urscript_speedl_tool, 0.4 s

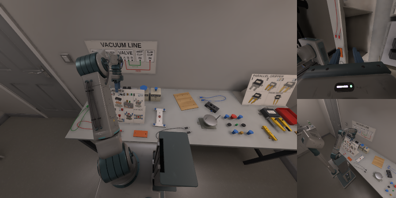R -241 537 569, -3 86 -51, 4 51 86, 40. Base. Head -87 48. Camera 789, 0 75 66, 100 0 0

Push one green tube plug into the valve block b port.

speedl(in_tool([0.000, 0.000, 0.000, 0.00, 0.00, 0.00]), a=5)
rq_move(255)
set_base([0.000, 0.000, 0.000])
set_head([0.00, 0.00])
